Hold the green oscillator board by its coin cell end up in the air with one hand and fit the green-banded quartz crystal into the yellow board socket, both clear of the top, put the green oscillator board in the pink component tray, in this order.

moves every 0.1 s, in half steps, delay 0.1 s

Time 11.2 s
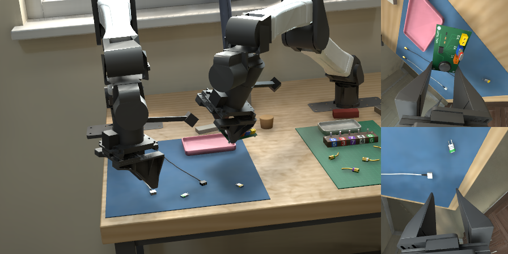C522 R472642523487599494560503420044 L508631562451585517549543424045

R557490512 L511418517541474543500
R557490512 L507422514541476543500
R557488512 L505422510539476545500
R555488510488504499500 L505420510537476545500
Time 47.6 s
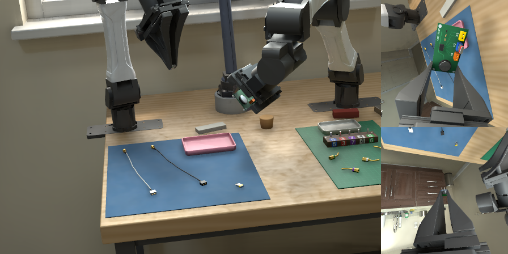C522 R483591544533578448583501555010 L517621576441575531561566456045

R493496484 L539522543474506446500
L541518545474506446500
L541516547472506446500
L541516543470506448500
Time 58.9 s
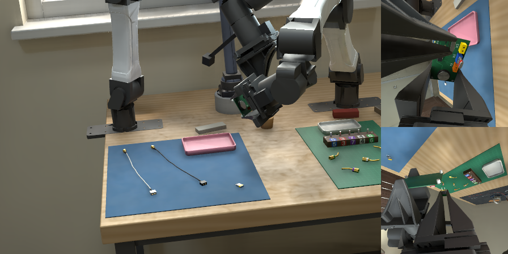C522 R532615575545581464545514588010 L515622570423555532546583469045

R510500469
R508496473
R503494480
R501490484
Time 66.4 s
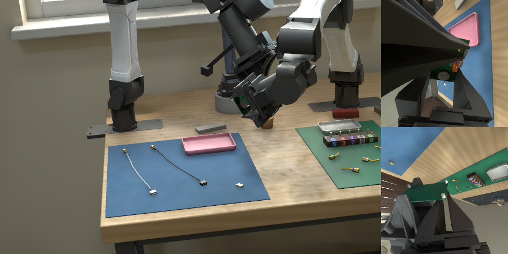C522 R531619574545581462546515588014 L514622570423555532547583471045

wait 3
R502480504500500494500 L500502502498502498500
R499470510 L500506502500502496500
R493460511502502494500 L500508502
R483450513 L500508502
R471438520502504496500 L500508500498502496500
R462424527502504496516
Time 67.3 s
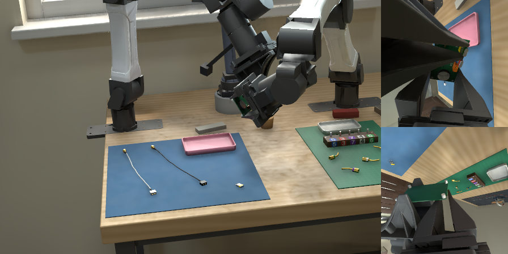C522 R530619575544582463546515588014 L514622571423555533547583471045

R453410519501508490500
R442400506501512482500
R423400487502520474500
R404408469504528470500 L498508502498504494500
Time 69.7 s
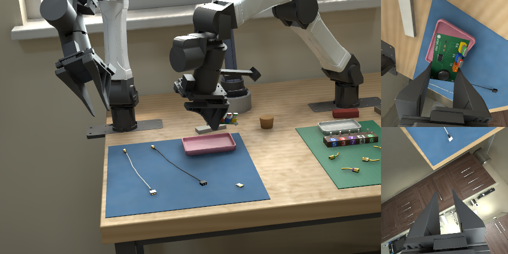C522 R445611540520574435596471497030 L497637586471595508528517405045

R499510488499504490500 L478542498457530487500
L481532493463524491500
L485518487
L489506483480510499500
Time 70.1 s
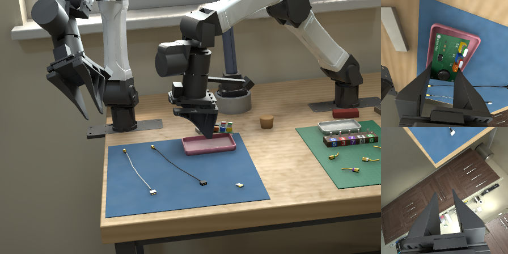C522 R444611539520573434595469495030 L495643589479598496515500401045

hold
hold
L493494490490500507500
L487488491491496511500
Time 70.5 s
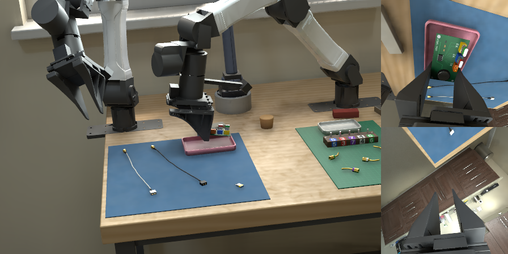C522 R444611539521572434595469495030 L493643588479597492513495401045

L485492489489496515500
L483490487
L481484487
L481482487
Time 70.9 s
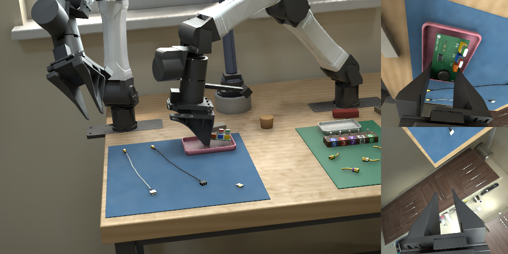C522 R444611539521572434595469495030 L493647587478597491514494401045

L483480489491496513500
L487482493
L494486496
L498488498496496504500
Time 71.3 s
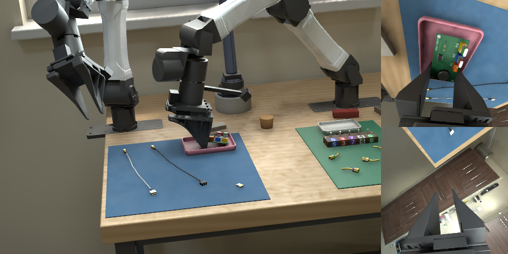C522 R444611539521572434595469495030 L492647587475596489514492401045

hold
hold
L498486496
L498488496
L498490496
L498492498
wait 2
L498494498496498504500
L498496500498500502510
L498496500498500502503
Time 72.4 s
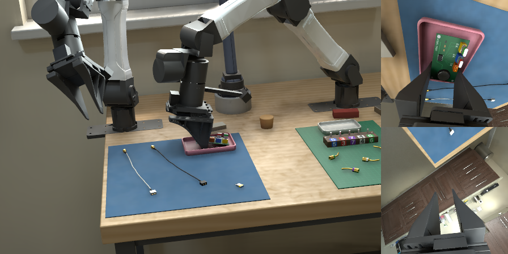C522 R444611539521572434595469495030 L492648587475596489514492401049

L498496500498500502505
hold
hold
hold
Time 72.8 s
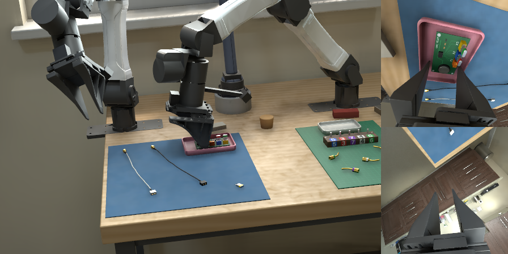C522 R444611539521572434595469495030 L492648587475596489514492401054

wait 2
L500472498496498502500
L500448496492498505500
L504434498
L510420499494496502500
R502510496 L510404501
L510396505493498509500
L527400516
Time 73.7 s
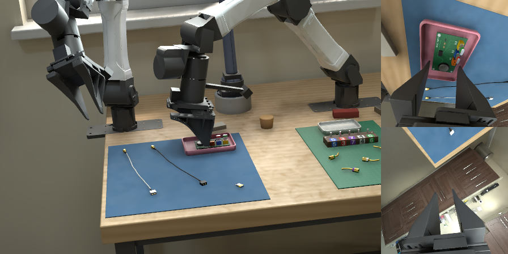C522 R444611539521572434595469495030 L493643587476596488515492401054

L550406528495498508500
L579418542496498504500
L604436557498498498500
L619448564500498496500
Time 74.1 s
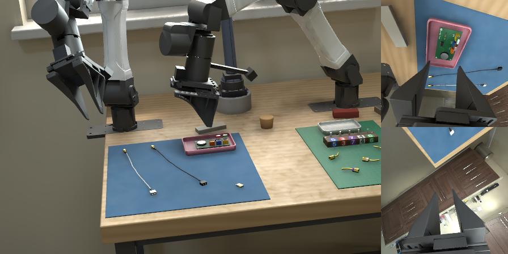C522 R444611539521572434595469495030 L499631590472595486515490402054

L623454565500498494500
L623456565500498496500
L621456565
L619458564
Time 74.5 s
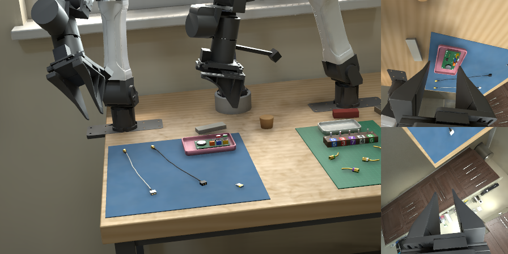C522 R444611539521572434595469495030 L515625599474596487515490402054

L615462562
L602468555
L585478544
L560488532
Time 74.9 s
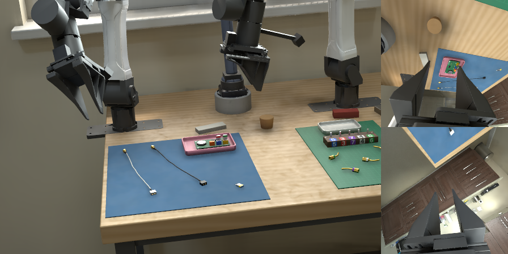C522 R444611539521573434595469495030 L529619607472595486515490402054

hold
hold
hold
hold
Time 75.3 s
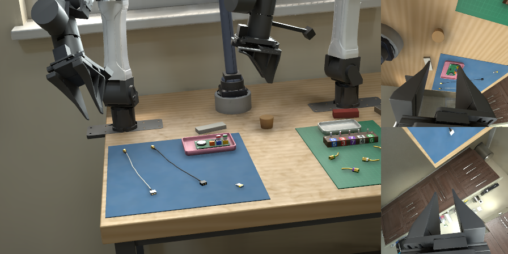C522 R444611539521573434595469495030 L533618609473595486515490402054

hold
hold
hold
hold
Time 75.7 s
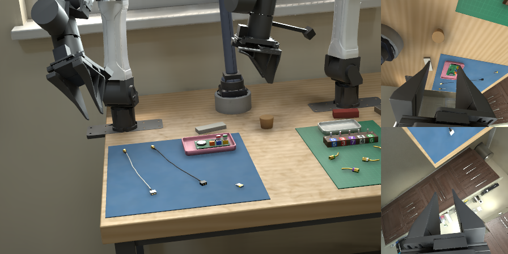C522 R444611539521573434595469495030 L534618609473595486515490402054

hold
hold
hold
hold
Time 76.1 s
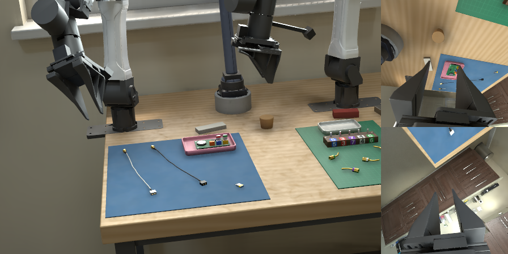C522 R444611539521573434595469495030 L534618609473595486515490402054

done
